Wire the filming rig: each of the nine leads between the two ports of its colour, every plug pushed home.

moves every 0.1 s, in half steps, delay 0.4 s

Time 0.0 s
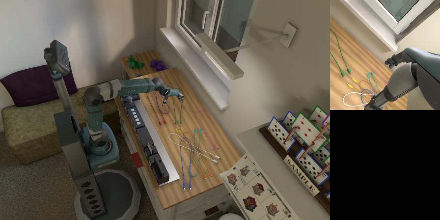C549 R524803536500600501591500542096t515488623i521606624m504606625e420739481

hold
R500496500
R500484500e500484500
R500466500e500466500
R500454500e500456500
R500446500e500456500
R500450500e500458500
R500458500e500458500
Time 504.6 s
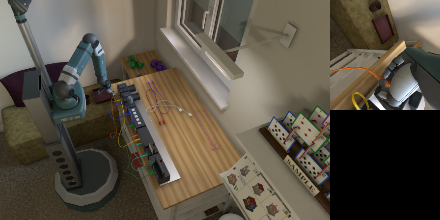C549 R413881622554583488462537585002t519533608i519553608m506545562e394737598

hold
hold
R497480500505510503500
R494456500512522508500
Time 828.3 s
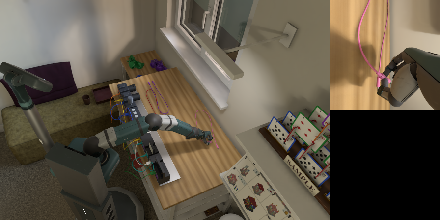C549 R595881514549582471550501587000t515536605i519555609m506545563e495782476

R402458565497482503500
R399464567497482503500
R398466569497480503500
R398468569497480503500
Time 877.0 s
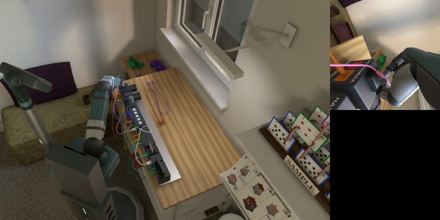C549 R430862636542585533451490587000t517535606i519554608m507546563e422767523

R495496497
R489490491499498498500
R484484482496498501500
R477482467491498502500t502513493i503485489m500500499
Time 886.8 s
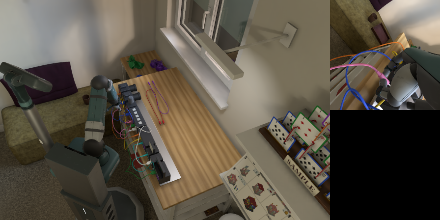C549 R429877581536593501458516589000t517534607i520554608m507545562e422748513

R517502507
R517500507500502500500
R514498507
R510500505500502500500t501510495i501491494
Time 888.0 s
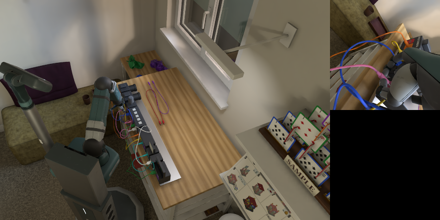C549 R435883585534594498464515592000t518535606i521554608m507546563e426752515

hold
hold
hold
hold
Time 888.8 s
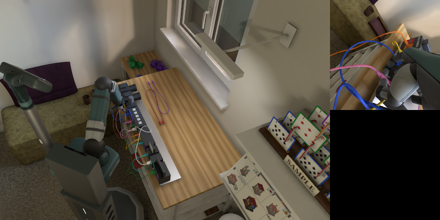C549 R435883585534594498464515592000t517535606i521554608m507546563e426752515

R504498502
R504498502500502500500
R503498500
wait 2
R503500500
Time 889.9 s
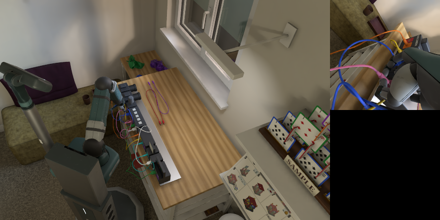C549 R436882585534594498465515592000t517535606i521554608m507546563e426752515

hold
R503500500500502500500
R504500502
hold
Rt501510495i500490494
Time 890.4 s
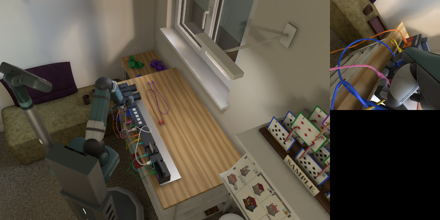C549 R437882585534594498465515593000t517535606i521554608m507546563e427752515

Rt501512494i500488493
Rt502514493i501487491
Rt503516491i504485489
Rt503517490i504483488
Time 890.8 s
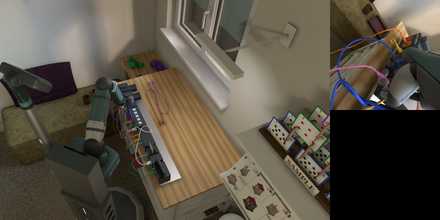C549 R437882585534594497466515593000t517535606i521554608m507546563e427752515

Rt503519489i504481486
hold
hold
R503498503497504503500
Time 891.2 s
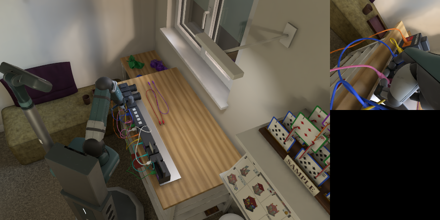C549 R437882585534594497466515593000t517535606i519554609m507546563e427752515

R504496505494508505500
R504496505503508503500
R504496502516504500500
R504498502524500497500
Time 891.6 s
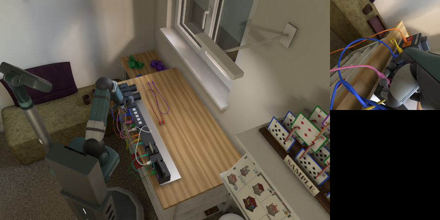C549 R437882585534594497466515593000t517535606i519554609m507546563e427752515

R504498502526500496500
R504498502529500496500
R506498500529500496500
R504496499521500497500
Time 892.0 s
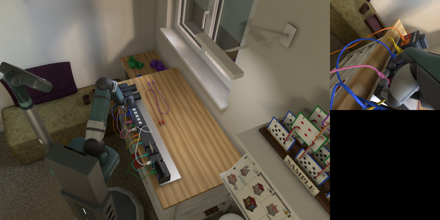C549 R438882586532595496469514594000t517535606i519554609m507546563e427752515

hold
hold
R504496502
R505496503t504521487i505479484
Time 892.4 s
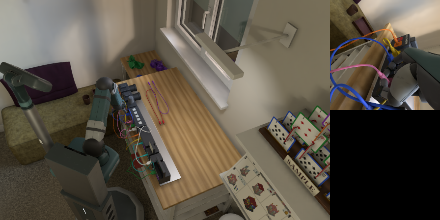C549 R438882587535592517470494595000t517535606i519554609m507546563e428753516

R508496503t504522486
Ri505479483
R508496503
R510496505501502502500
R510496505
R512496505
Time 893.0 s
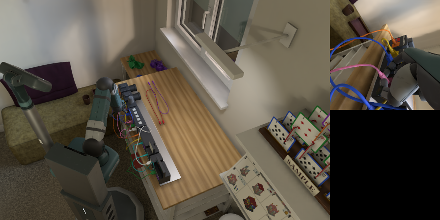C549 R438882587535591520470491595000t517535606i519554609m507546563e428754516

hold
R512496505
R512496505501502502500
R511496506
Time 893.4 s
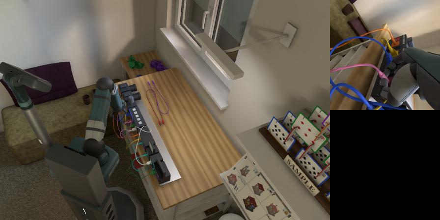C549 R439882587535591520470491595000t517536606i519554609m507546563e428754516

hold
hold
hold
R504496505
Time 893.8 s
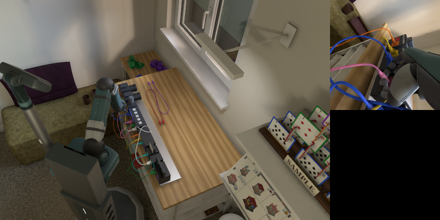C549 R440882587536591520470491595000t517536606i519555609m506546563e428754516

hold
hold
hold
hold
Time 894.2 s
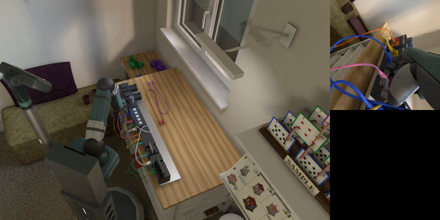C549 R440882587536591520470491595000t517536606i519555609m506545563e429754516

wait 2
R503496503
hold
R501498504
R502498506
hold
R505498506
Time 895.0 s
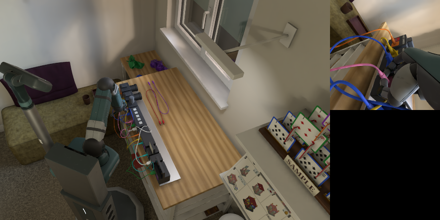C549 R440882587536591520470490595000t517536606i519554609m506545563e429754516

hold
R505498506
hold
hold
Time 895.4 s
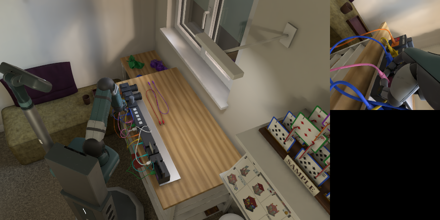C549 R440882588536591520471490595000t517536606i519554609m507545563e429754516

R502498506
R500498503
R496498501
R492498499498500501500
R490498498498498501500
R490498498
R490498498
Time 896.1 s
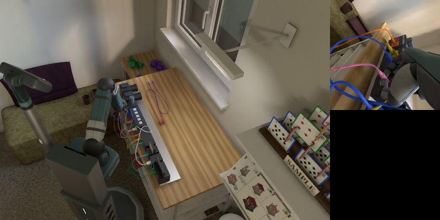C549 R440882588536591521471490595000t516536606i519554609m507545563e429754516

R490498498
hold
hold
hold
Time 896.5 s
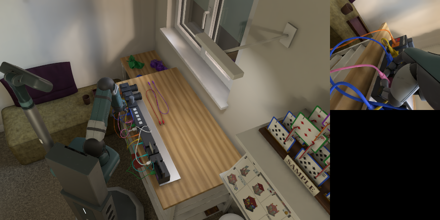C549 R440882587535591520470490595000t515536606i519554609m507545563e428754516

hold
R503496500
R503496500
R503496500
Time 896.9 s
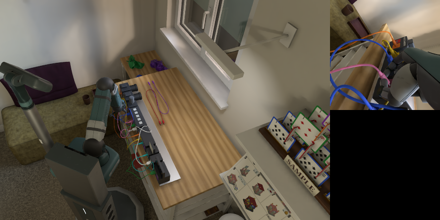C549 R438882587535592520470491595000t516535606i519554609m507545563e428754516

hold
R504498499
R503498500
hold
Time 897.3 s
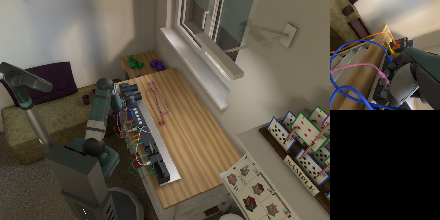C549 R438882587535592520470491595000t517535606i519554609m507545563e427754516

hold
hold
R500498500
Rt503523485i505477482
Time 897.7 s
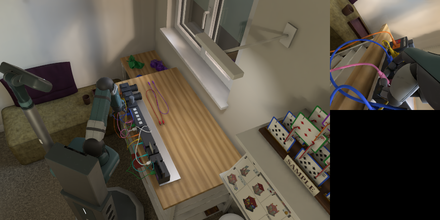C549 R438882587535591520470491595000t517535606i519554609m507545563e428754516

R503496500t504524484i506477481
R506496500
R508496503
R512498505500502500500
R519498507
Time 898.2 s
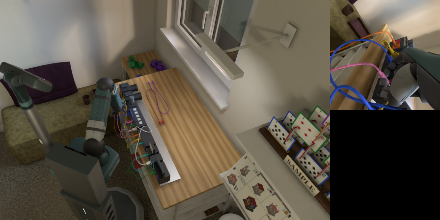C549 R438882587535592520470491595000t517535606i519554609m507545563e428754516

R521498508502504499500
R519498507
R517500507
R517500507
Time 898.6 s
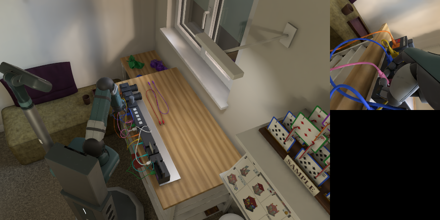C549 R439882588535591520470491595000t518535606i519554609m507545563e428754516

hold
hold
hold
hold
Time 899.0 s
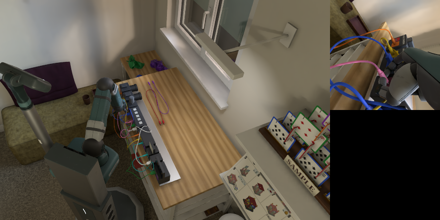C549 R440882588536591520471491595000t521536605i519554609m507545563e429755516

hold
R508498503
R505498503
hold
